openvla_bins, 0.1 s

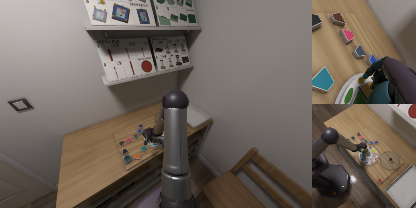R -68 295 887, 9 72 68, -79 -37 49, 38, tips 15 11 124, 15 83 126, 6 44 74, -10 41 66, -22 40 59. Base. Camera 831, 0 -81 -59

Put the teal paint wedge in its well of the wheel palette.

128 131 124 120 142 152 100 128 128 128 128 128 128 128 128 128 128 128 128 128 128 128 128 128 128
